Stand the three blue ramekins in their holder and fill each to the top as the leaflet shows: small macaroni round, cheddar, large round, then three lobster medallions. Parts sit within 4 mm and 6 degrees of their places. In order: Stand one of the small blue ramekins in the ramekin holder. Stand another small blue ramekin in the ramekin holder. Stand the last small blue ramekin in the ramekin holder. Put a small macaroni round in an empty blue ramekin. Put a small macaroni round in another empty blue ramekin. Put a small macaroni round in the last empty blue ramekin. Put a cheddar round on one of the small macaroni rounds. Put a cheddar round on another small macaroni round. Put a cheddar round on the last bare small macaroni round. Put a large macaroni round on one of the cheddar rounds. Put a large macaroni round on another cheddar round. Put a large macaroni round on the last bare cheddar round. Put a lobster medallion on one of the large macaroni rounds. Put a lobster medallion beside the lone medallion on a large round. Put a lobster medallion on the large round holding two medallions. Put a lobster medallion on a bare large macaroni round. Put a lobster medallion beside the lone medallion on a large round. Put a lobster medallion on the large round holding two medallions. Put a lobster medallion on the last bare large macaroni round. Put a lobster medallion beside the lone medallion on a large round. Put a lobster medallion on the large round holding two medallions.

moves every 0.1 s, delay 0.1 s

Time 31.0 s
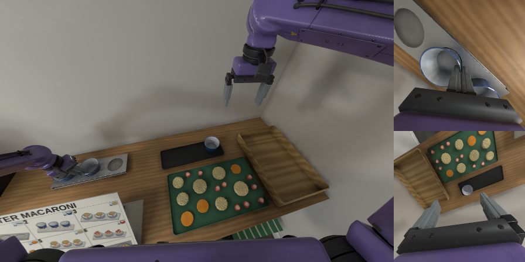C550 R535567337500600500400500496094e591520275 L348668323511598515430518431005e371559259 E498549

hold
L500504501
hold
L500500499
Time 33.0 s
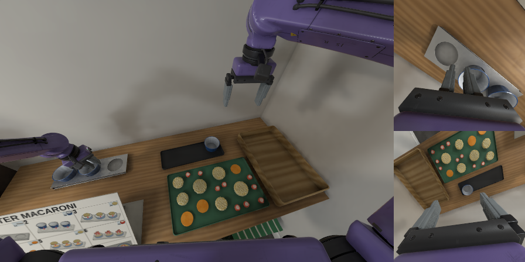C550 R535568337500600500400500496094e591520274 L374656328511598514424517437022e380542263 E498549

L562500517500506499504e523491525
L562499517500505499500e527491527
L562499517500505499500e528493527
L563499516500505499500e530495527
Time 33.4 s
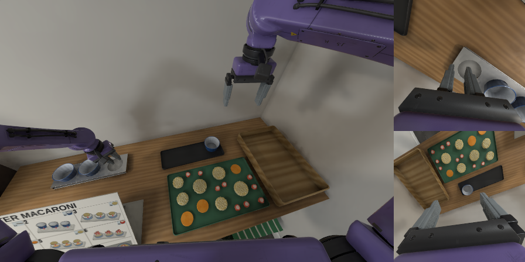C550 R535568337500600500400500496094e591520274 L397656334513598512420517443026e389538273 E498549

L563500516500506499500e532497526
L562500516500506499500e533498525
L562500517500505499500e534500524
L562499517500505499500e535502523
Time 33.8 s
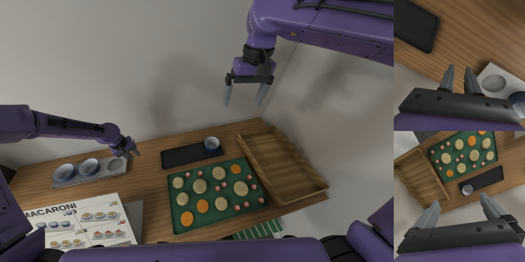C550 R535568337500600500400500496094e591520274 L423656341514598511416518449026e405536285 E498549

L562499517500505500500e536504521
L561499517500506500500e536506519
L562499517500506499500
L562500517500505499500
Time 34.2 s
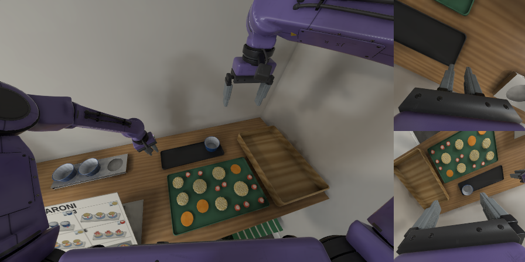C550 R535568337500600500400500496094e591520274 L446656348515599509412517455026e419538293 E498549

L562500516500505499500
L562500516501505499500
L561499517501505499500
L561499517500506499500
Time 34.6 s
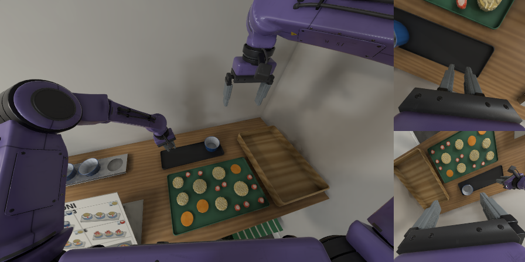C550 R535568337500600500400500496094e591520274 L467656353516598508410518460026e430542297 E498549

L562500517500506499500
L562501517500505499500e535526509
L560501516500505500500e535529507
L553502515501505500500
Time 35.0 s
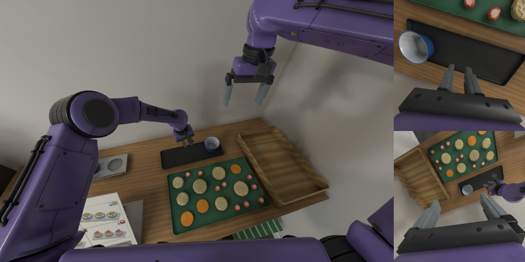C550 R535568337500600500400500496094e591520274 L493656360517598506407518467026e447553302 E498549

L546503512501505499500
L535504510501504499500
L524505507500504499500
L512504504
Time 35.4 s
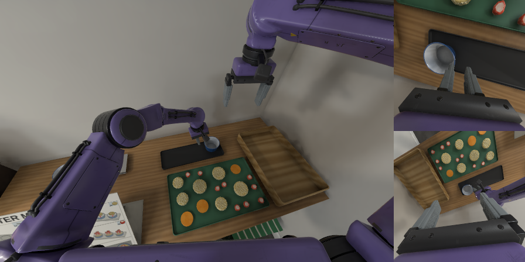C550 R535568337500600500400500496094e591520274 L509658364518598505406518473026e456563303 E498549

hold
hold
hold
hold
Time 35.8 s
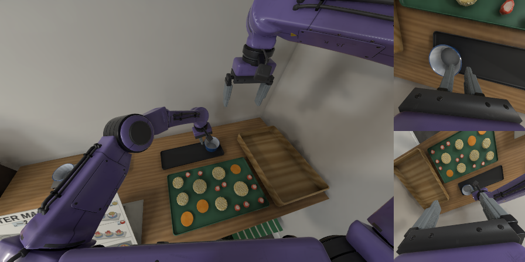C550 R535568337500600500400500496094e591520274 L511658365518598504405519475026e457565303 E498549

hold
hold
L499501500
hold
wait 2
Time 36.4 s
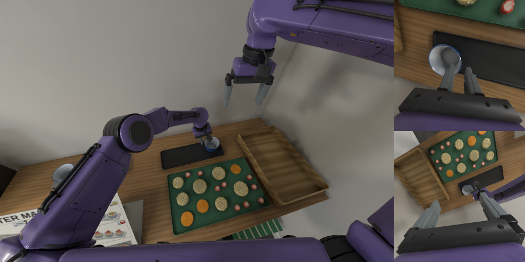C550 R535568337500600500400500496094e591521274 L511659365518598505405519474026e457565303 E498549

L500505500
L501510500
L503515500
L503516501
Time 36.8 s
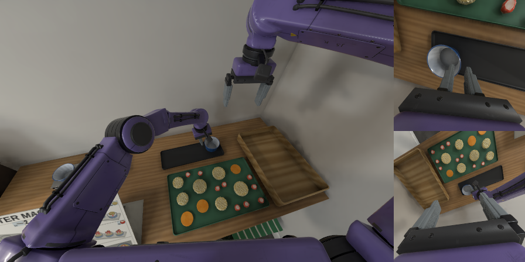C550 R535568337500600500400500496094e591521275 L511662365518598505405519474026e458567303 E498549

L503517501
L503515501
L502512500
L502510500
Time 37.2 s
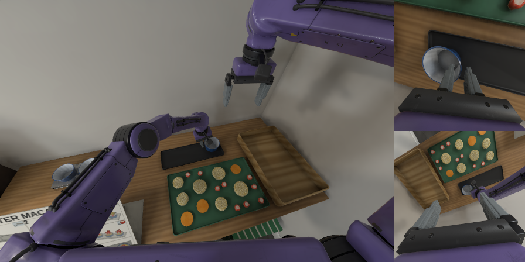C550 R535568337500600500400500496094e591521274 L512667365518598504405519475026e460573303 E498549

L501506500
L501504500
hold
hold
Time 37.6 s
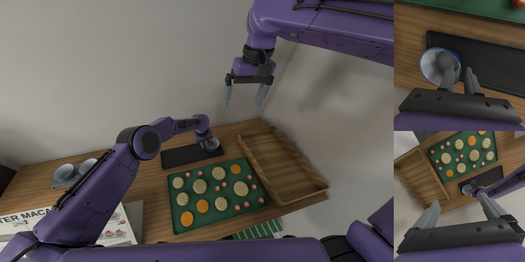C550 R535568337500600500400500496094e591521274 L513669365518598505405519475026e460575303 E498549

hold
L500500500501500500474
hold
hold
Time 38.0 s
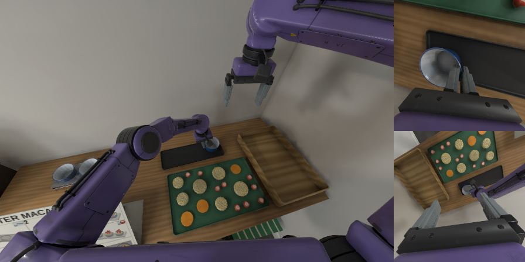C550 R535568337500600500400500496094e591521275 L513669365518598505405519475005e460574303 E498549

hold
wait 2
L500491500
L500481500
L500468500
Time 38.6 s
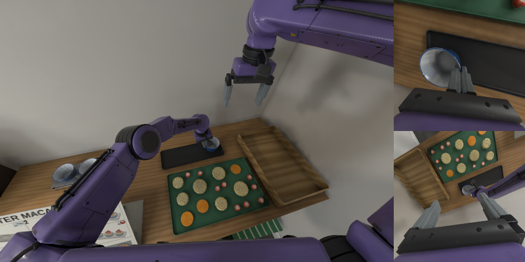C550 R535568337500600500400500496094e591521274 L513668365518598505405519475005e460574302 E498549

L498461499
L490461498500501500500
L480467496499503500500
L464477493499505500500
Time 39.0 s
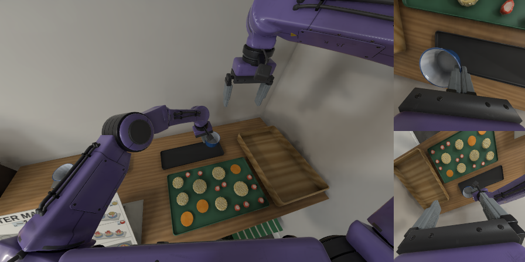C550 R535568337500600500400500496094e591521275 L509653365518598505405519476005e456560302 E498549

L450484491499506500500e458470499
L441491489500506500500
L438494488500507500500
L437497487499507500500
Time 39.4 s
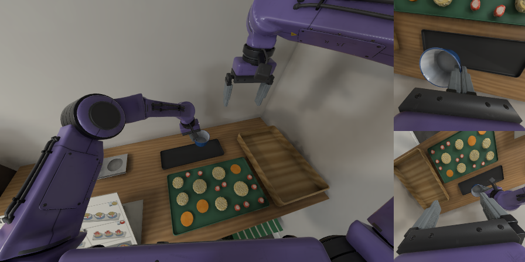C550 R535568337500600500400500496094e591520274 L493649362518598504403519482005e445551301 E498549

L437499487499507500500
L437500488499506500500
L437500488500507500500e452493489
L437500488500507500500e452496487
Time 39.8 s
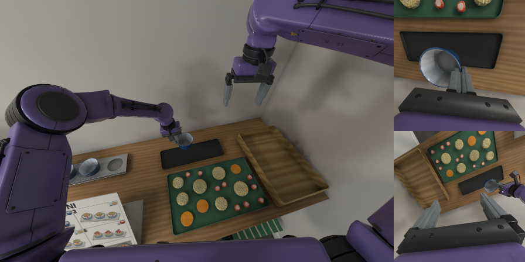C550 R535568337500600500400500496094e591520274 L470648357519598502402519491005e428544298 E498549

L437500487500507500500
L437500487499506500500
L437500487499506500500
L438500488500507500500
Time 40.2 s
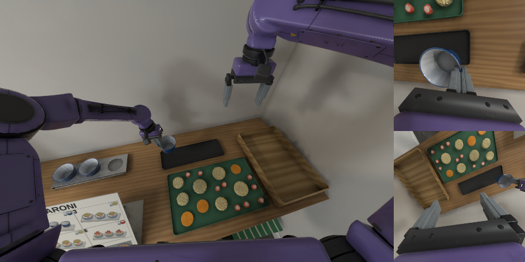C550 R535568337500600500400500496094e591521274 L444649352519598500402519500005e407543291 E498549

L438500488500507500500e461506478
L438500488500507500500e462508477
L437500488499507500500e465510477
L437500488500507500500e469510477
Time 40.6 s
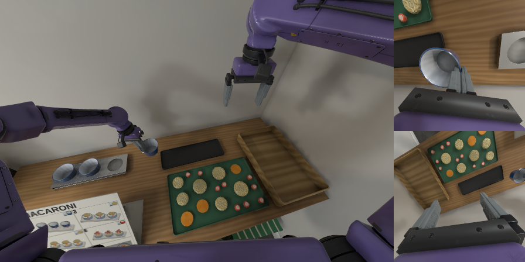C550 R535568337500600500400500496094e591521274 L424649348519598499402519508005e396545285 E498549

L438500488500506500500e472511478
L438500488500506500500e474512478
L438500488500506501500e477513480
L438502488500507501500e480515482
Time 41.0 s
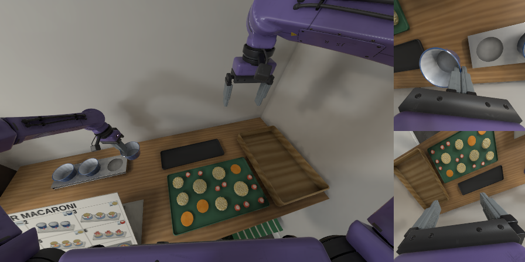C550 R535568337500600500400500496094e591520274 L397649343519598497403519517005e383550274 E498549

L440504489500506500500e483516485
L447508490500505500500e487516490
L456512492500504500500e491516495
L472516494e495515501
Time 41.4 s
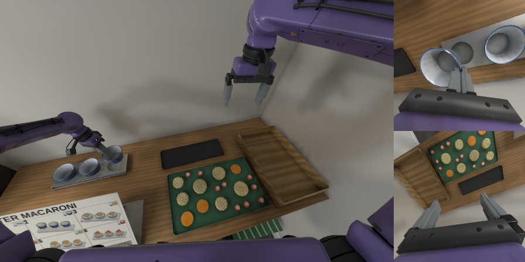C550 R535568337500600500400500496094e591520274 L378652340519598496405519524005e378556270 E498549

L486516497e498512503
L496511500
hold
hold
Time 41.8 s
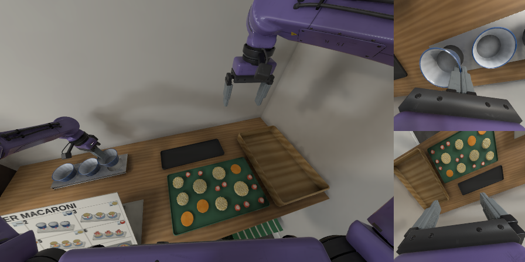C550 R535568337500600500400500496094e591520274 L374656339518598496405519525005e377559271 E498549

L501499499
hold
hold
L500504500
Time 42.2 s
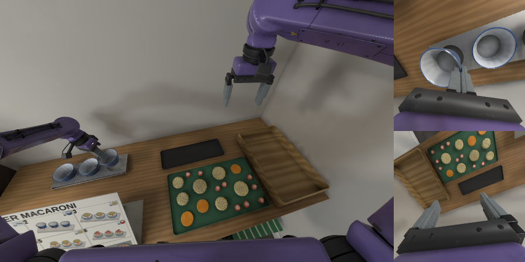C550 R535567337500600500400500496094e591520274 L374656339518598496405519525005e377559271 E498549

L500509499
L501515499
L501517499
L500517499
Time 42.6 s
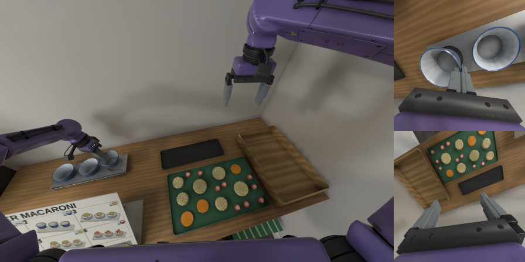C550 R535567337500600500400500496094e591520274 L374661339518598495405519525005e378561272 E498549

L500515500501500499500
L500513500
L501512499
L500510499
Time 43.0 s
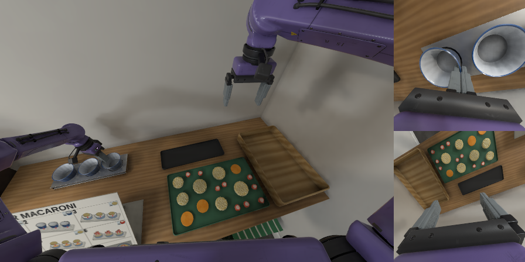C550 R535567337500600500400500496094e591520274 L374667339519598496405519525005e378564274 E498549

L500507500
L500504500
L501503500500500500514
hold
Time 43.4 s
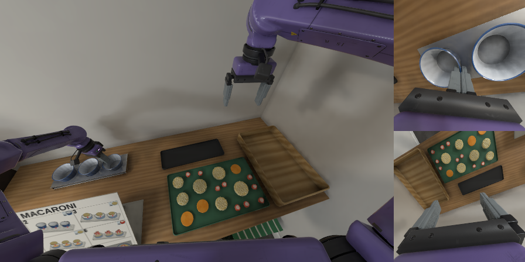C550 R535567337500600500400500496094e591520274 L374669339519598496405519525005e378565275 E498549

hold
hold
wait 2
L498490500
L498481500
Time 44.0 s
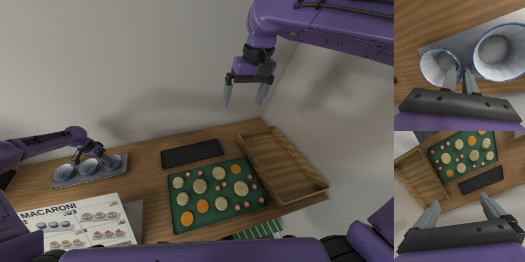C550 R535568337500600500400500496094e591520274 L374669339519598496405519525019e378565275 E498549

L503473499500500501500
L512473496
L529477492500500502500e497478486
L544483488500500503500
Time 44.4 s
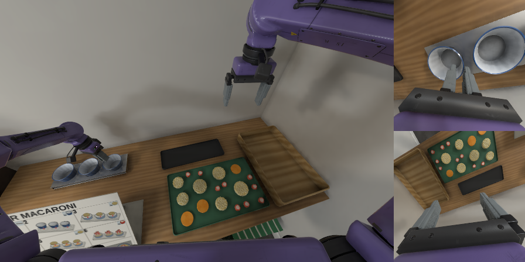C550 R535568337500600500400500496094e591520274 L375661338518598496405518525019e378560272 E498549

L556490485500500503500
L561494484501500503517
L563498482501500503500e515475506
L563499482500501503532e519476511
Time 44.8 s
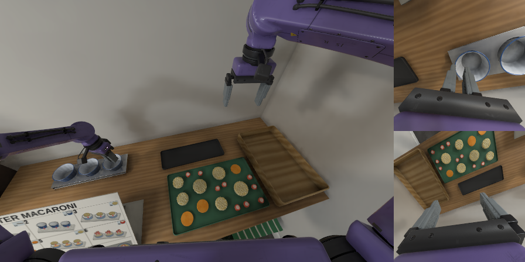C550 R535568337500600500400500496094e591520275 L394657334514599497404514525021e379551269 E498549

L562500483500500503500e525477516
L562500483500500503517e531477520
L563500483501500502500
L563499483501500502500
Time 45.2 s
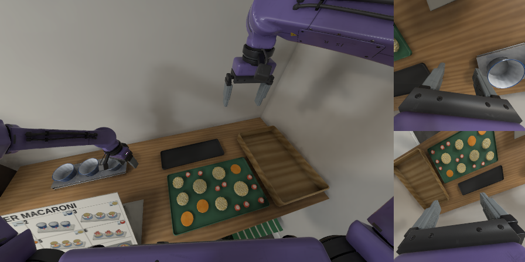C550 R535568337500600500400500496094e591520275 L417657327509600498404510525070e388541275 E498549

L563499483501500503500
L563499483500500503500e552482523
L563500483500501503500e554487520
L563502483500500502500e556490517
